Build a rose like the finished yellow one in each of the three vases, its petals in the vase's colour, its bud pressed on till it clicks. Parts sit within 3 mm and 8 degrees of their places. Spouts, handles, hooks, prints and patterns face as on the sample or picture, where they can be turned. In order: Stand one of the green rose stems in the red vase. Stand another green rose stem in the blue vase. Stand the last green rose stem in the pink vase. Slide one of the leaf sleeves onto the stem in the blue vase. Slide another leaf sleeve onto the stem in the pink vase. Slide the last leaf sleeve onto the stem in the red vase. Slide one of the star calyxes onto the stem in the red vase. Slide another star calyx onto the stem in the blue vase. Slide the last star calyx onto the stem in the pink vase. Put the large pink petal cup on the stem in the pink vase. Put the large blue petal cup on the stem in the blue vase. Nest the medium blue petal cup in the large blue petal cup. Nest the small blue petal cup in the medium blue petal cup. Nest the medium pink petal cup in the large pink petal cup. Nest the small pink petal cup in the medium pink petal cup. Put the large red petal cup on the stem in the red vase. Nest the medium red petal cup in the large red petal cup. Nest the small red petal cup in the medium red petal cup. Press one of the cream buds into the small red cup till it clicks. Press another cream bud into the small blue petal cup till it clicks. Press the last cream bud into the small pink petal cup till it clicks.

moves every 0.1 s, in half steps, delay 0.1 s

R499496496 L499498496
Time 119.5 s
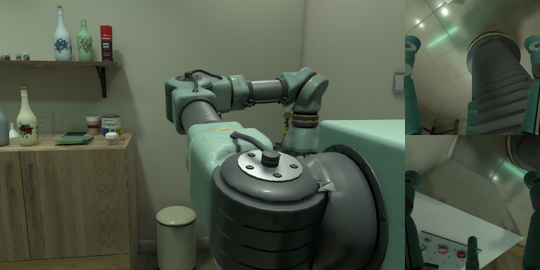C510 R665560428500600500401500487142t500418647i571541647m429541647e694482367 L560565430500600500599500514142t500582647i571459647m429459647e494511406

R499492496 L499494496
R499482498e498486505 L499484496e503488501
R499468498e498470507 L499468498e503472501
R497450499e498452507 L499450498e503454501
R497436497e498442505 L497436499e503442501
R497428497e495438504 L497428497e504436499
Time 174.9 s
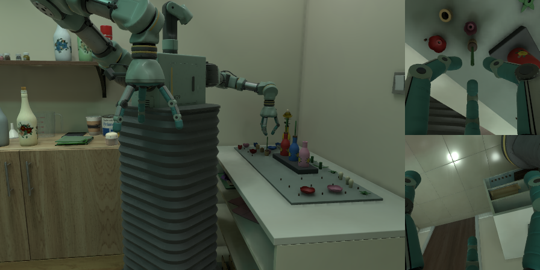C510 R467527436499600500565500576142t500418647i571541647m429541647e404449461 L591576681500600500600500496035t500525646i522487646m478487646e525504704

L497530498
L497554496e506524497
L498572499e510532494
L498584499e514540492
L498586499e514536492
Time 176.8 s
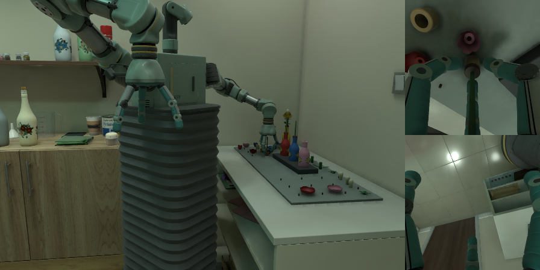C510 R467527436499600500565500576142t500418647i571541647m429541647e404449461 L590601681500600500600500496034t500525646i522488646m478487646e529514702

Lt500495500i496502500m504502500
Lt500495500i496502500m504502500
L497494501t500495500i496502500m504503500
L497480501t500495500i496502500m504503500
L497464501t500499499i499501499m501501499
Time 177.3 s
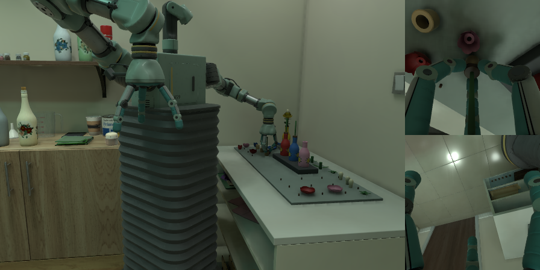C510 R467527436499600500565500576142t500418647i571541647m429541647e404449461 L591601681500600500600500496021t500517647i516491647m484490647e529514702

L498438499t500495497i493505496m508504496
L498416499t500490494i487508492m514508492e486470508
L499392497t500487494i484509491m516509491e486464508
L499374493e489458508
L503364486e497450505
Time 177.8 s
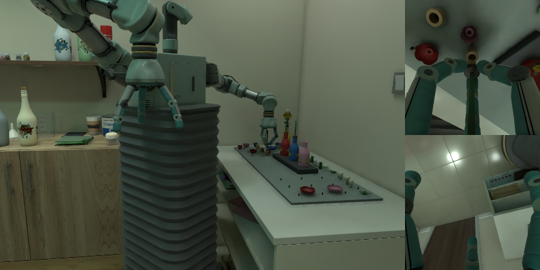C510 R467527436499600500565500576142t500418647i571541647m429541647e404449461 L591589681500600500600500496017t500515646i515492646m485491646e527509703

L506360476t500489495e508446502
L512360466e519448499
L516364454e532454495
Re500500500 L523374439e549460486
L529384424e562466480
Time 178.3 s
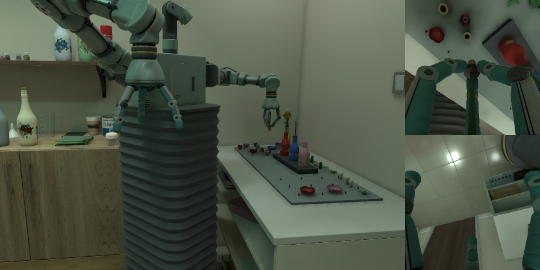C510 R467527436499600500565500576142t500418647i571541647m429541647e404449461 L593562676500600500600500496017t500515646i514492646m485491646e528499704

L536402408e584474469
L540420392e595486461
L546440381
L547460375
L550478370
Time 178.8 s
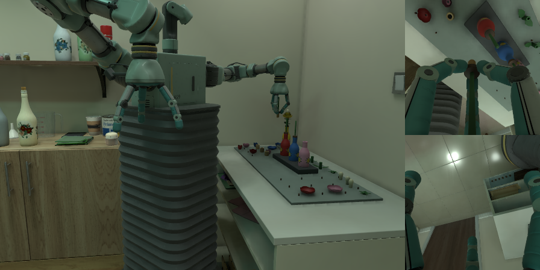C510 R467527436499600500565500576142t500418647i571541647m429541647e404449461 L600543658500600500600500496017t500515646i514492646m485491646e543494698

L551492368
L551502368
L550510370
L549520372
L547532375
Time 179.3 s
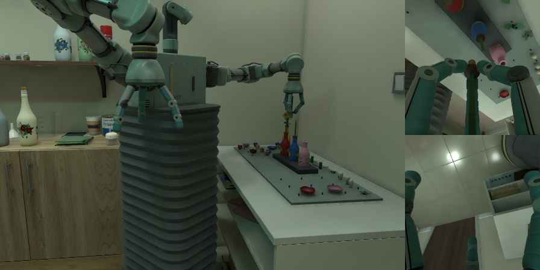C510 R467527436499600500565500576142t500418647i571541647m429541647e404449461 L611541631500600500600500496017t500515646i514492646m485491646e565496683

L543552386
L535566405
L524568438
L512558466
L503538486
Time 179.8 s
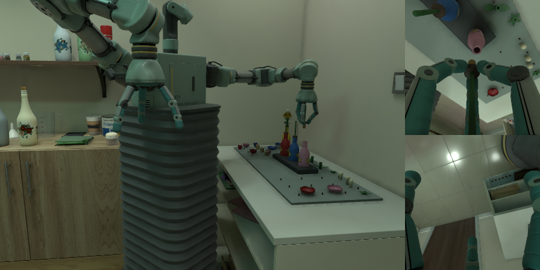C510 R467527436499600500565500576142t500418647i571541647m429541647e404449461 L619552609500600500600500496017t500515646i514492646m485491646e580500667

hold
hold
hold
hold
L501510503i485507492m516510491
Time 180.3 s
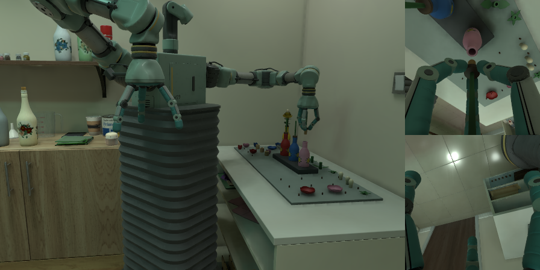C510 R467527436500600500565500576142t500418647i571541647m429541647e404449461 L620557608500600500600500496017t500515646i514492646m485491646e580502666

L502524505
L501536507
L499540506501500498500
L498536503
L499532502
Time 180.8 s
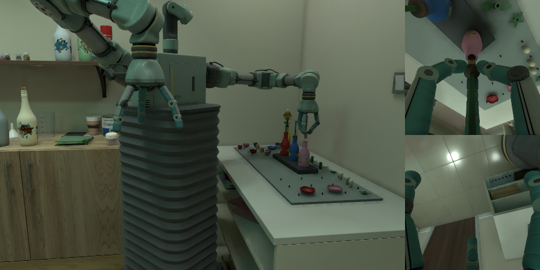C510 R467527436499600500565500576142t500418647i571541647m429541647e404449461 L621562608500600500600500496017t500515646i514491646m485491646e580503666

L498530499
L497530501
L497530501
L497528501
L497520501
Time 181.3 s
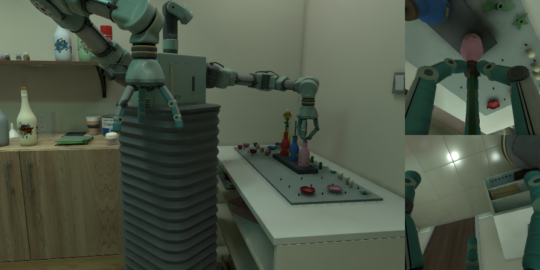C510 R467527436499600500565500576142t500418647i571541647m429541647e404449461 L621569608501600501600500496017t500515646i514491646m485491646e580505666

hold
hold
hold
hold
Lt500494498i493504497m509505496
Lt500499500i499500500m501500500
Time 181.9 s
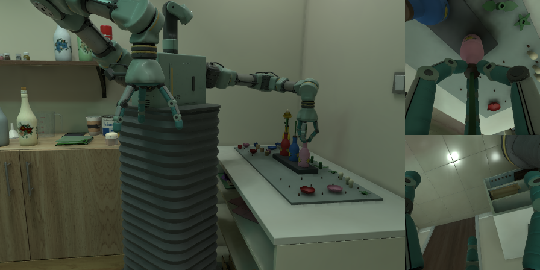C510 R467527436500600500565500576142t500418647i571541647m429541647e404449461 L621571608501600500600499496017t500515646i514491646m485491646e580506666

Lt500501500i501499500m499499500
Lt500503500i502499500m498499500
Lt500504499i503498499m497498499
Lt500507500i505497500m495497500
Lm496498500
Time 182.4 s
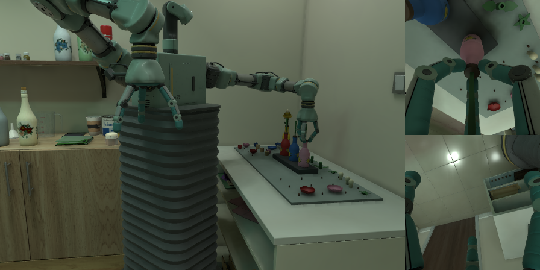C510 R467527436499600500565500576142t500418647i571541647m429541647e404449461 L621571608501600500600499496023t500519646i517490646m483490646e580506666

hold
Lt500502500
hold
Li501500500
hold
L499490502
L499476502
L499454502
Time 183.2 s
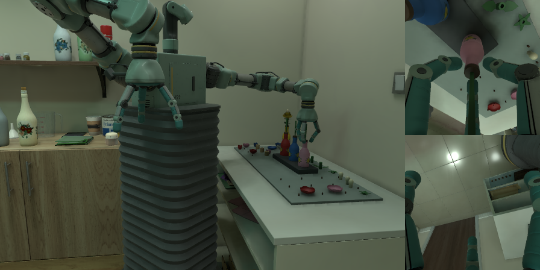C510 R467527436499600500565500576142t500418647i571541647m429541647e404449461 L621571608501600501600499496034t500525646i522488646m479488646e580506666

L499430502500502500500
L499408502500504500500
L502388505500508500500
L506374515500512500500
L513368526500516500500
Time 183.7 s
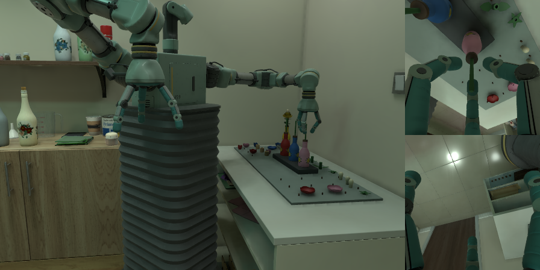C510 R467527436499600500565500576142t500418647i571541647m429541647e404449461 L621558609501600500600499494034t500525646i522487646m479488646e580502666

L525396546500518500500
L538448567499520502500
L546510581499520502500
L547560584502520501500
L544592577500520500500
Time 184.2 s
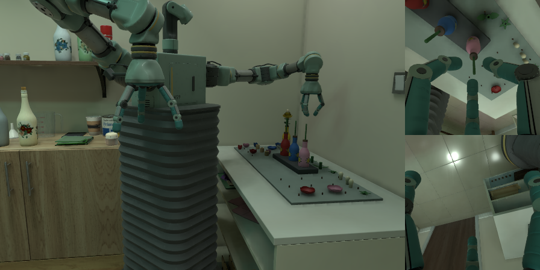C510 R467527436500600500565500576142t500418647i571541647m429541647e404449461 L627541618500600500598500482034t500525646i522487646m479488646e579497668

L541608571501520498500
L537612564500518500500
L535614561501518498500
L533614560500518500500
L533616560499520497500e509524489
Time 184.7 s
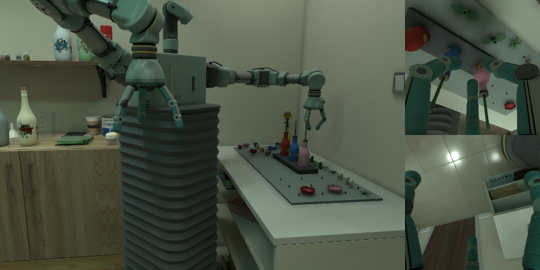C510 R467527436500600500565500576142t500418647i571541647m429541647e404449461 L635562632499600500595501469034t500525646i522488646m479488646e577501671

L532614557499518497500
L530612553499514497500
L524596543
L516576532
L508550518
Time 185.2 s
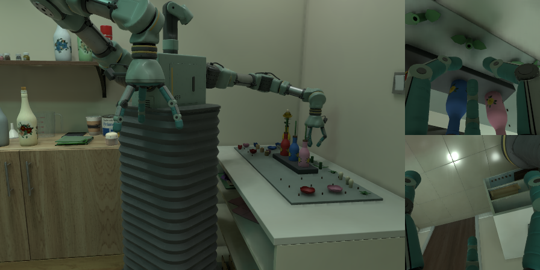C510 R467527436499600500565500576142t500418647i571541647m429541647e404449461 L642586643500600500591500458034t500525646i522488646m479488646e579507667

hold
hold
L497498501
hold
hold
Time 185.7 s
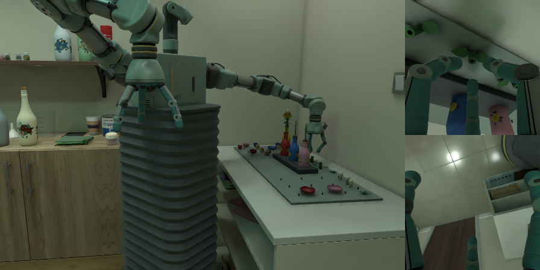C510 R467527436499600500565500576142t500418647i571541647m429541647e404449461 L643592645500600500591500458034t500525646i522488646m479488646e580510666

L499510502t500499499i498501499m502501499
L499522502t500494498i493504497m507504497
L499534502t500498499i498501499m502501499
L497536501t500495499i494504498m507504498
L498534499t500502502i502499502m497498502
L498528499t500499500i498501500m502501500
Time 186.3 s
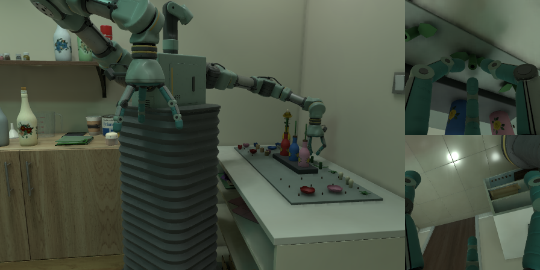C510 R467527436499600500565500576142t500418647i571541647m429541647e404449461 L644597646500600500591500458025t500521645i517490644m483490644e580512664

L497516501t500503501i503498502m496498502
hold
L497500501
hold
hold
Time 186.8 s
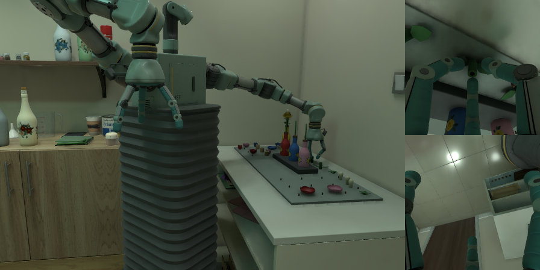C510 R467527436499600500565500576142t500418647i571541647m429541647e404449461 L644601646500600500591500458029t500523646i519489646m481489646e581514663

Lt500497500i497502500m503502500
Lt500496500i496502500m504502500
Li496502500m504502500
Lt500496500i496502500m504502500
Lt500496500i496502500m504502500
Lt500496500i496502500m504502500
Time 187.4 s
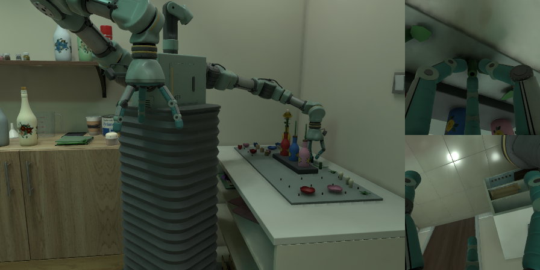C510 R467527436499600500565500576142t500418647i571541647m429541647e404449461 L644601646500600500591500458019t500518646i515491647m485492647e581514663

Lt500496500i496503500m504502500
Lt500496500i496503500m504503500
Lt500496501i496503500m504503500
Lt500500499i498501499m502501499
Lt500496498i493504496m507504496
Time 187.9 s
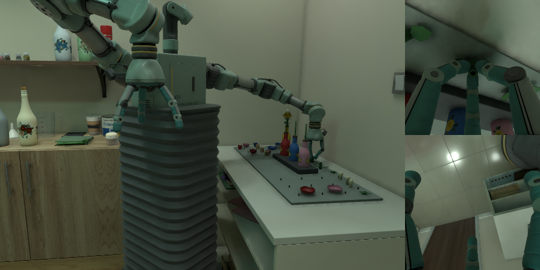C510 R467527436499600500565500576142t500418647i571541647m429541647e404449461 L644601646500600500591500458010t500513647i511494648m489494648e581514663

Lt500492495i489506492m512506492
Lt500490494i487508491m514507491
Lt500490495i488507492m513507492
Li488507493
hold
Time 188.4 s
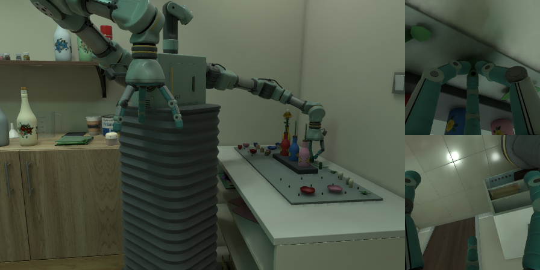C510 R467527436499600500565500576142t500418647i571541647m429541647e404449461 L644601646500600500591500458007t500513645i509495646m490495646e581514663

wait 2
L497494501
L497480501
L497462501
L496434500500502500500
L492410498
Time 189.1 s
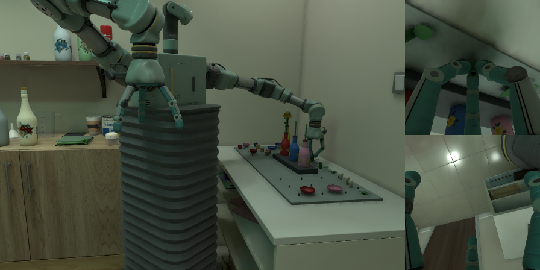C510 R467527436499600500565500576142t500418647i571541647m429541647e404449461 L644598646500600500591500458007t500513646i509495646m490495646e580513663

L489384496500506500500
L482368492500508500500
L472358489500510500500
L462356486500510500500
L451358482500510500500
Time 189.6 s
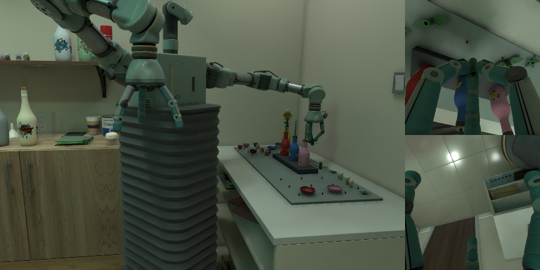C510 R467527436499600500565500576142t500418647i571541647m429541647e404449461 L641575644500600500589500454007t500513646i509495646m490495646e577504670

L440364476500510500500
L427372471502510501500
L417380467501510503500
L410390464501508503500
L409404465499506502500
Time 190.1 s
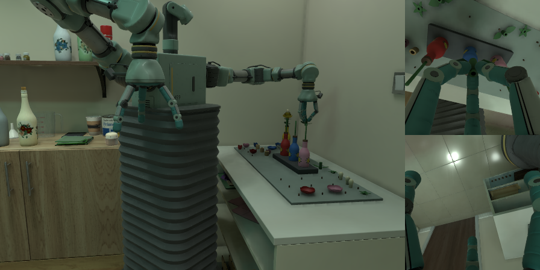C510 R467527436499600500565500576142t500418647i571541647m429541647e404449461 L628549639500600500585500448007t500513646i509495646m490495646e571498678

L423432470
L439462477
L464484487
hold
hold
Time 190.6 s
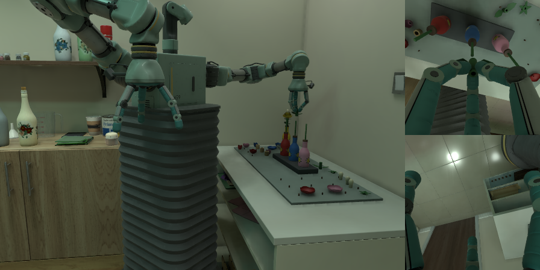C510 R467527436499600500565500576142t500418647i571541647m429541647e404449461 L615538634500600500584500446007t500513646i509495646m490495646e567496682

hold
L497498501500502500500
hold
hold
Li489508493
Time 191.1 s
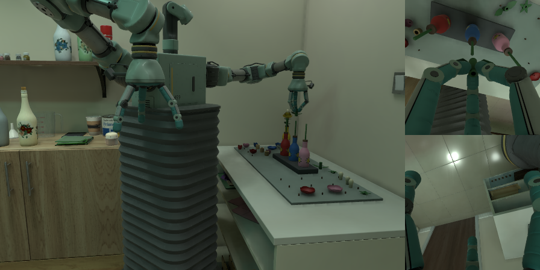C510 R467527436499600500565500576142t500418647i571541647m429541647e404449461 L615538634500600500584500445007t500513646i509495646m490495646e566496682

L498500499500502500500
L497500501500506500500
L497502501500512500500
L499504502501518498500
L499506502499522497500
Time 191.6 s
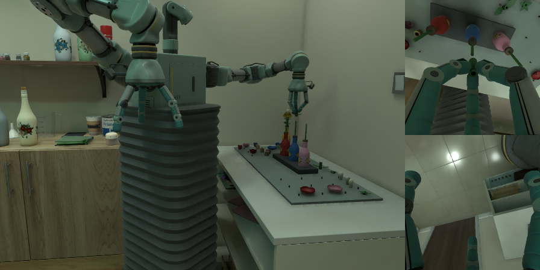C510 R467527436499600500565500576142t500418647i571541647m429541647e404449461 L615539634500600500582500442007t500513646i510495646m490495646e566496682

L496506503499522497500
L496506503499520497500
L496508503501518498500
L499512502501516498500
L499516502500514500500
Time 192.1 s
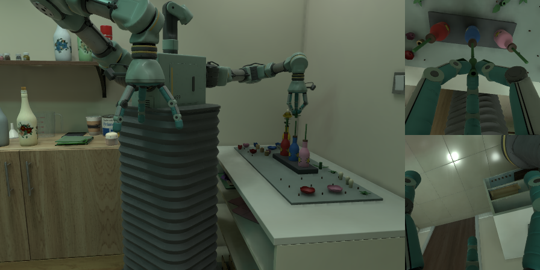C510 R467527436499600500565500576142t500418647i571541647m429541647e404449461 L615541634501600500573499431007t500513646i510495646m490495646e566496683

L497520501
L497522501
L497528501
L497536501
L497548501
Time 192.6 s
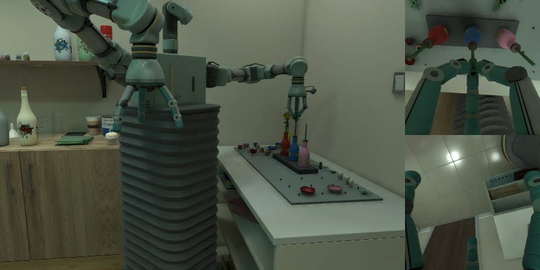C510 R467527436499600500565500576142t500418647i571541647m429541647e404449461 L615546634501600500569499428007t500513646i510495646m490495646e565496684

L497554501
L497560501
L497560501
L497556501
L497546501
